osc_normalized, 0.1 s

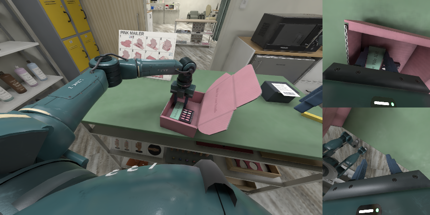R 449 -264 1081, -1 16 -99, 82 -56 -10, 55. L 543 86 879, 0 0 -100, -5 -100 0, 43. Base. Head 21 46. Camera 105 29 1286, 65 25 -71, 36 -93 0

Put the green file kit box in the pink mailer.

[0.000, 0.000, 0.000, 0.000, 0.000, 0.000, 0.17, 0.002, -0.002, 0.004, 0.000, 0.000, 0.000, -0.05, 0.000, 0.000, 0.000, 0.000, 0.000]
